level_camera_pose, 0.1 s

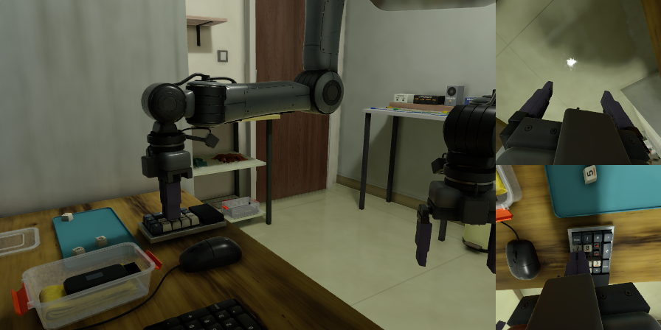R -150 256 663, 1 100 0, -61 0 79, 3. L 331 288 528, 0 100 0, -97 0 23, 94. Base. Camera 308, 0 24 97, 100 1 0
R463564416501600500439500579003 L583572382500600500403500523094 B500500500

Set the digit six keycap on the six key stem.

R451564409501600500432500573024 L582572382
